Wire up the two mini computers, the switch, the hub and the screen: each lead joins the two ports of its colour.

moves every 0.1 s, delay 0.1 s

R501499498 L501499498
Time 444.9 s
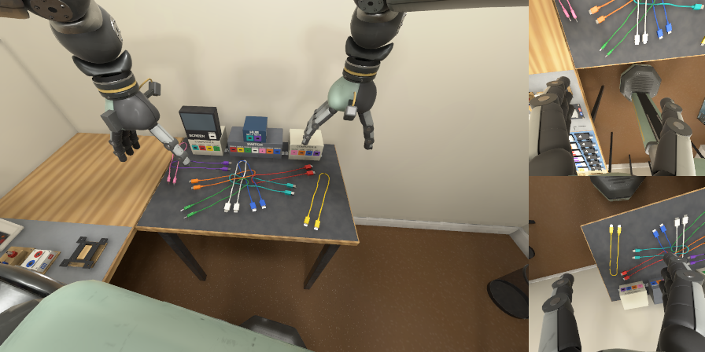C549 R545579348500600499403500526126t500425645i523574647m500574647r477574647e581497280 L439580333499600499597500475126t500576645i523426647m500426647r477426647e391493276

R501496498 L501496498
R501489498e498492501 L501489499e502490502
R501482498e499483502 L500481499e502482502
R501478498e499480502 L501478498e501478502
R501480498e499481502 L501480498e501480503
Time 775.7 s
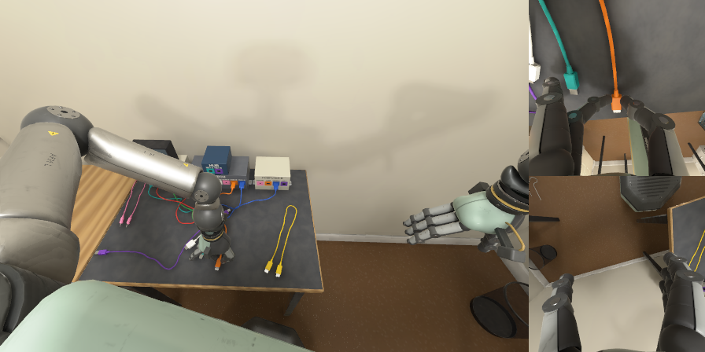C549 R604610298500600499403500525126t500425645i523574647m500574647r477574647e636517235 L464671307497599487597500474011t500514644i523413642m500486646r477412640e405559326

Lr500506503
L501492500500499500500t500492497m500512495r500503502
L505478502500496500500r500501500
L514471509500485500500r500501500
L526476518500469500500r500501500
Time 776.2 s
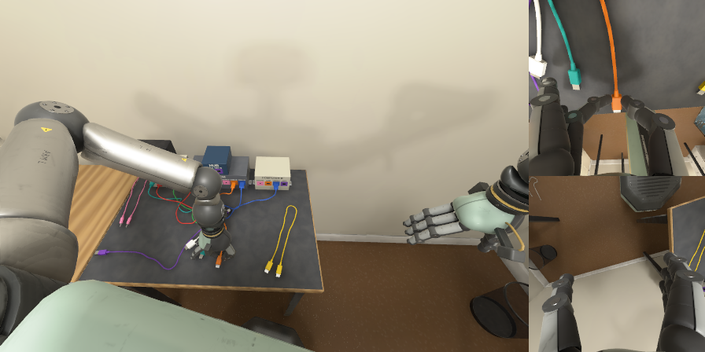C549 R604610298500600499403500525126t500425645i523574647m500574647r477574647e636517235 L466665309497599487598500480011t500515644i523411640m500486646r477417643e405557326

L532484523500459499500t500490496m500515494r500502501
L530490524500457499500t500488495m500518492r500503501e509498505
L528493524500455499500t500486494m500520491e509500505
L525494524500455499500t500484493m500523489r500503501e507503504
L521495522501456499500t500483492m500525488e506506503
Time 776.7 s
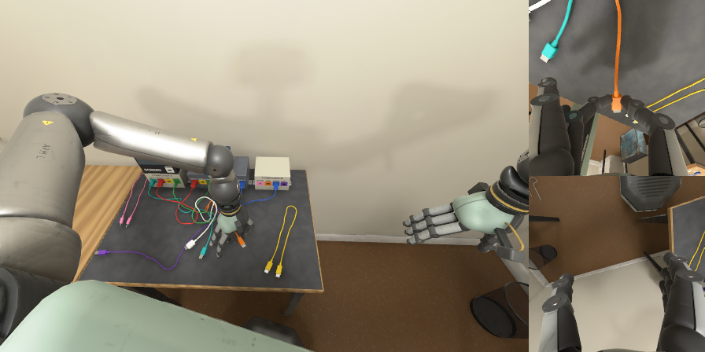C549 R604611298500600499403500525126t500425645i523574647m500574647r477574647e636517235 L482658321508599489583499555010t500514644i523411640m500486646r477421645e409554328

L520495522501456499500t500482492m500526487e508504504
L520496522501455499500e512504505
L520497523501455499500e513506505
L519497523501456499500e517505506
L517498525501456500500
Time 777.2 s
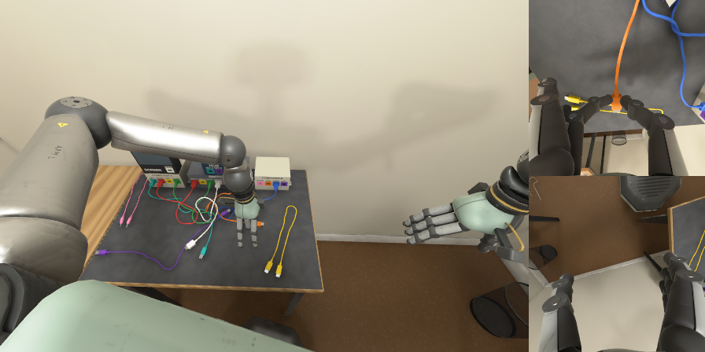C549 R604611298500600499403500525126t500425645i523574647m500574647r477574647e636517235 L494656335515599500513498599010t500514644i523411640m500487646r477422645e414557330

L515499526501456500500
L514500528501456499500
L512501530501456500500
L510503533501455500500e529505506
L509505537501455500500
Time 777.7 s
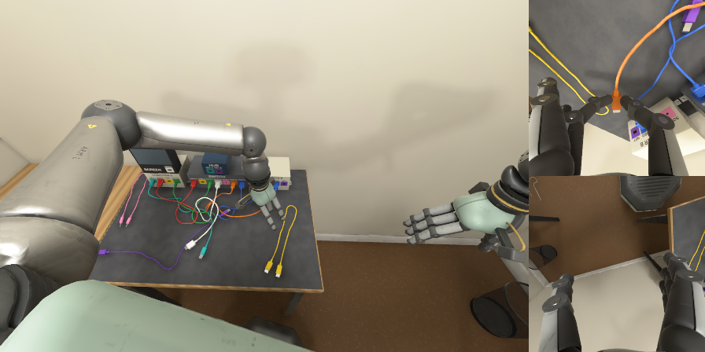C549 R604610298500600499403500525126t500425645i523574647m500574647r477574647e636517235 L502656351509599511435497576010t500514644i523411640m500487646r477422645e426560333

L506509541501455500500
L504513539501463500500
L501517534502477500500
L499514525501489500500
L499506517
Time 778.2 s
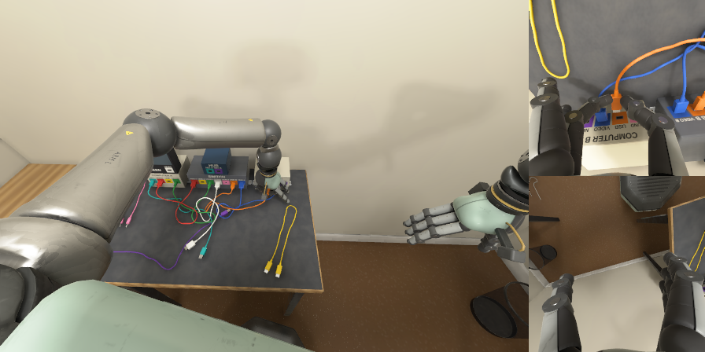C549 R604611298500600499403500525126t500425645i523574647m500574647r477574647e636517235 L505664371499599515402496521010t500514644i523411640m500487646r477422645e440565334

L499500509
hold
L499499499501500500500
hold
hold
